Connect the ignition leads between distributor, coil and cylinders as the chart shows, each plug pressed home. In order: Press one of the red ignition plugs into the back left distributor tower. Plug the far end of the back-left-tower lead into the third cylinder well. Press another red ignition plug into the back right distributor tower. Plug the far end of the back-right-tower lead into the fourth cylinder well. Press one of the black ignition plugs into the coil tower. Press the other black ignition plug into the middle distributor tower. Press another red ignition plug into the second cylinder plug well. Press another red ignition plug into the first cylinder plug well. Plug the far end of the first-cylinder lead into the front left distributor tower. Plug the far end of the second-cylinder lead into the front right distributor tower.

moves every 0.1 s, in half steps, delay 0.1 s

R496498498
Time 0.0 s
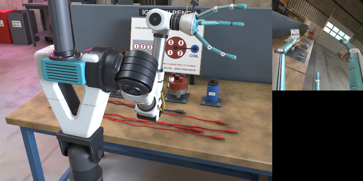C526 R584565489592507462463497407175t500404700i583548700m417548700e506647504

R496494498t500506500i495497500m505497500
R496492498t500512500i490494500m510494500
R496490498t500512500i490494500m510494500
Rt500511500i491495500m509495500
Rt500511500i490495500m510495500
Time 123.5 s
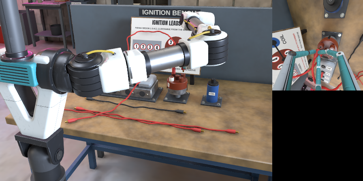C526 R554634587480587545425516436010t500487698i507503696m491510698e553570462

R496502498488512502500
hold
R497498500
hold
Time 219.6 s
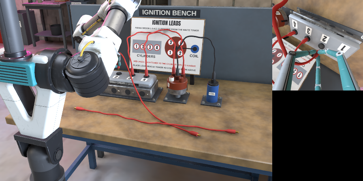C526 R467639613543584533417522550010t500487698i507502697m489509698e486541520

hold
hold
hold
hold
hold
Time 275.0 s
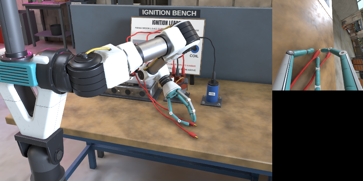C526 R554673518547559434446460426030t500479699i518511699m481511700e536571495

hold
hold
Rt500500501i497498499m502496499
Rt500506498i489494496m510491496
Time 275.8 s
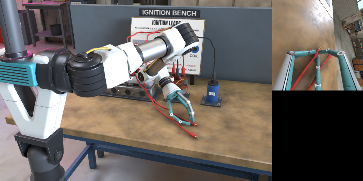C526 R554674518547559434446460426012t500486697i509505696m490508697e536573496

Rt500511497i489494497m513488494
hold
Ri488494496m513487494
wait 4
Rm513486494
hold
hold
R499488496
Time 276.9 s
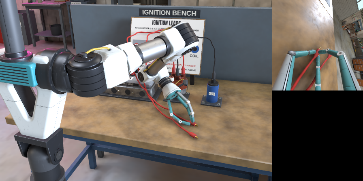C526 R554674518547559434446460426012t500486697i509504696m489508698e535573496

R497470497i488495496m512485493
R497446500504502502500e510462481
R494424502508506501500t500507498i498500500m507490496
R492410509518512500500i499500500m508490496
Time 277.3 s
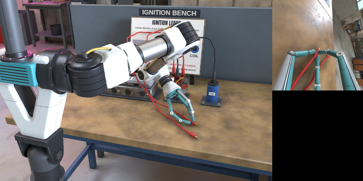C526 R554671518547559434446460426010t500485698i506504696m488506698e536570495

R490408513527518501500i500499500
R491412518535522502500
R489418517539524503500e528444434
R488424520541526502500
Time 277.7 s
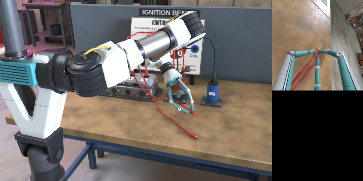C526 R553658520541568439441469426012t500485698i507504696m488506698e540561487

R487426522541526502500
R487430522541526502500
R487432522541526502500
R484436524541526502500
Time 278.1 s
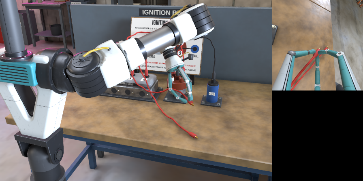C526 R551648525533581451431485429012t500485698i507504696m488506698e544553477

R482440525541526502500
R480444530541526502500t499509497i500499500e516484442
R480448532542526504500e515486443
R477452535542526504500e513490447
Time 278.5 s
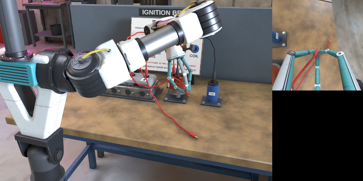C526 R548639530526591466422499438012t500485698i507504696m488506698e547549467

R476458536542526504500e513496453
R474464540541526502500
R472468544543526501500t499509497i501499500m509489495
R472474547543524501500
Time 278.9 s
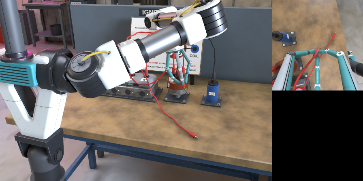C526 R544633537521597485413511451012t500485698i507504696m488506698e549548459

R469478550544524502500
R469480553544524502500
R469484553544526502500
R467486554542526504500
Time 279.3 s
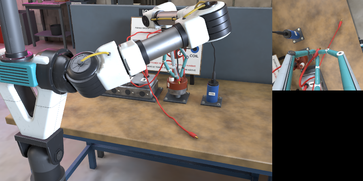C526 R540630546519598505408520467012t500485698i508504696m488506698e551549455

R467488554542526504500e507510484
R465488555544524502500
R467490557544524502500
R475498563542524504500
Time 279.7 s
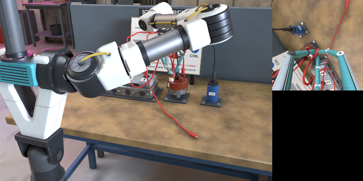C526 R536628556520595524404524486012t500485698i508504696m488506698e551550453

R487508574539524503500
R500520578535520502500t499509497i501499501m509489495
R512528576530516501500
R517528564521512500500
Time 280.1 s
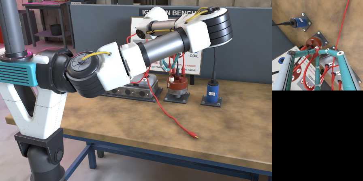C526 R533628569523588541403524504012t500485698i509504697m488506698e552553455

R519522547514508501500
R512514529e499508511
hold
Rt499509497i499500499
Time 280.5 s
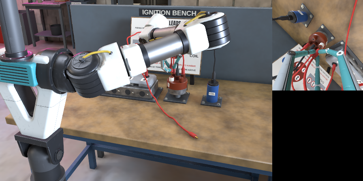C526 R537632578525584547403522511013t500485698i510503697m488506698e552557459

R497496500502500499500i490497496m512493496
hold
hold
hold
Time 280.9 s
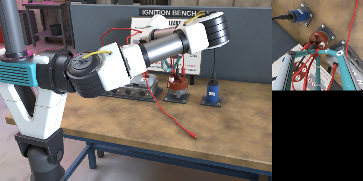C526 R537633579525584548403523512011t500486698i508503696m490508698e552556460

hold
hold
hold
hold
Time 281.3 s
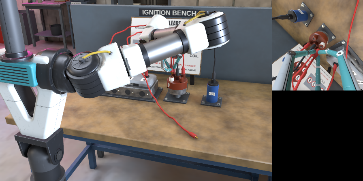C526 R537633579526584548403523512011t500486698i507503696m490508698e552556460

hold
hold
hold
hold
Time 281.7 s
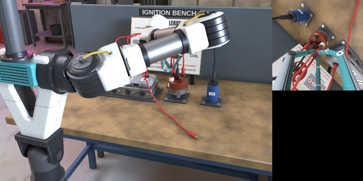C526 R537633579526584548403523512011t500486698i507503696m490508698e552556460

hold
hold
hold
hold
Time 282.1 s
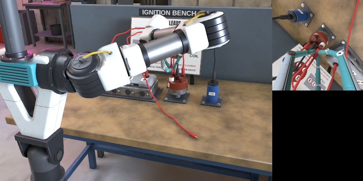C526 R537633579526584548403523512011t500486698i507503696m490508698e552556460

hold
hold
R497500500500506503500
R497502500501510507500
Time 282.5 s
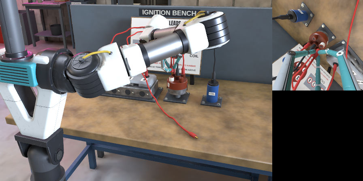C526 R537633579526584548403523512011t500486698i507503696m490508698e552556460

R498504501501516510500
R498506501500518513500
R498506501499516511500
R497504500499514508500
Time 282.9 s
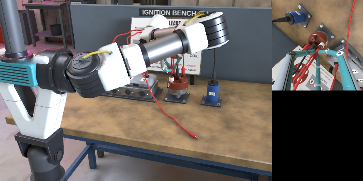C526 R537634579525585547403518519011t500486698i507503696m490508698e551556461

R497502500500510506500
hold
hold
hold
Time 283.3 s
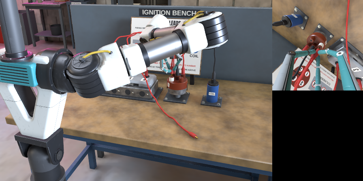C526 R537635579524586545404514525011t500486698i507503696m490508698e551557462

hold
R496496498503500500500
hold
R497500497
R497502497
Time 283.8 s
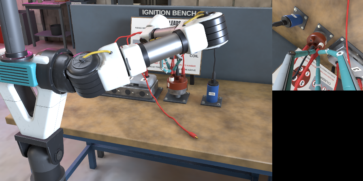C526 R537635579524586545404514525011t500486698i507503696m490508698e551557462

R496506498
R496506498
R496508498
R497510500
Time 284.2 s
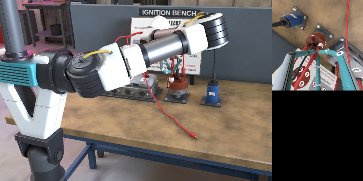C526 R537636579524586545404513525011t500486698i507503696m490508698e551557461

hold
Rt500509498i494497499
Rt500510497i494496498m512491495
Rt500511497i492495497m514490494
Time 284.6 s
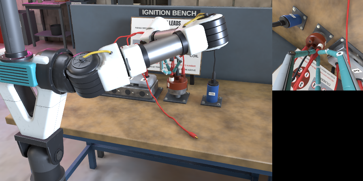C526 R537637579524586546404514525010t500486698i507503696m490508698e551558462

Rt500513496i489494496m515488493
Rt500514495i488494495m516488492
R499502498
R499506498
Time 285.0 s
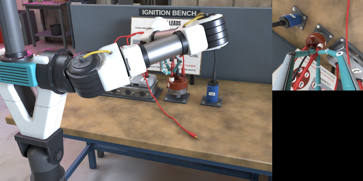C526 R537637579524586546404514525010t500486698i507503696m491508698e551558462

R499508498
R497510500
R497512500t500513496m516487493
hold
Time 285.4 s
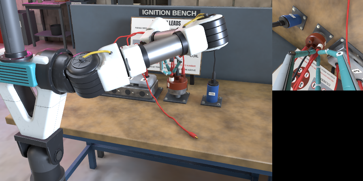C526 R537638579524586546404514525009t500486698i506503696m491509698e552558462

hold
R499504498
R499504498
hold
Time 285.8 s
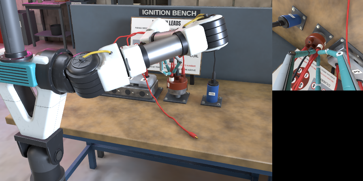C526 R537638579524586546404514525009t500486698i506503696m491508698e552559462

hold
Rm515486493
hold
R499502498t500507498i494497498m508493497
R497498500t500501500i500500501m501500500
R497496500494502502500t500499500i501501500m500501500
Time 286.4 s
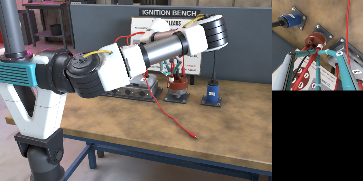C526 R537638579524586546404514525010t500486698i506503696m490508698e552559462

R498494501485502504500t500498500i502501500m499501500
R500490506476500509500i502501500m499500500
R501488507471500512500t500499500e475466547
R501486510469500513500
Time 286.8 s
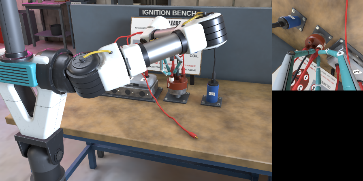C526 R537638579522589540404513525014t500484698i508504696m489510699e550557464

R501486510468500511500
R503486510468500511500
R505486512468500511500
R503488510475500511500
